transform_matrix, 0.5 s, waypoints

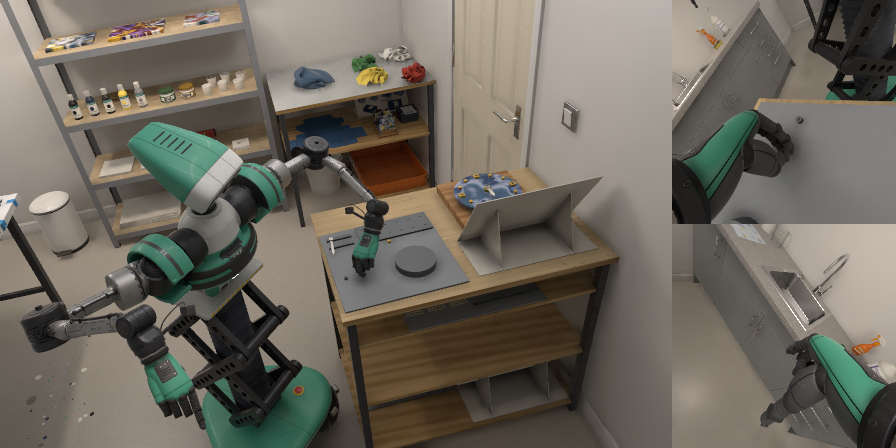R 400 -476 287, -1 -1 -100, 94 -34 0, 70, tips 15 -12 123, 16 102 125, 6 44 74, -10 40 66, -22 39 60. L 355 307 27, 0 -1 -100, 0 100 -1, 0, tips 15 -48 119, 24 -53 125, 5 -58 127, -10 -43 57, -22 -41 51. Base. Camera 1135 -846 1246, -48 65 -59, 84 52 -12
right matrix: 0.345 0.939 -0.007 0.400 0.939 -0.345 -0.009 -0.476 -0.011 -0.004 -1.000 0.287; gripper: 0.070; thumb: 0.015 -0.012 0.123; index: 0.016 0.102 0.125; middle: 0.006 0.044 0.074; ring: -0.010 0.040 0.066; little: -0.022 0.039 0.060
left matrix: -1.000 -0.004 -0.002 0.355 -0.004 1.000 -0.005 0.307 0.002 -0.005 -1.000 0.027; gripper: 0.000; thumb: 0.015 -0.048 0.119; index: 0.024 -0.053 0.125; middle: 0.005 -0.058 0.127; ring: -0.010 -0.043 0.057; little: -0.022 -0.041 0.051
base: 0.000 0.000 0.000

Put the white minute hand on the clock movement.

right thumb: 0.016 -0.012 0.123; index: 0.015 0.105 0.124; little: -0.021 0.039 0.060
left matrix: -1.000 -0.005 -0.002 0.356 -0.005 1.000 -0.001 0.308 0.002 -0.001 -1.000 0.026; gripper: 0.026; thumb: 0.015 -0.026 0.125; index: 0.024 -0.068 0.125; middle: 0.006 -0.067 0.125; ring: -0.010 -0.041 0.065; little: -0.021 -0.038 0.059
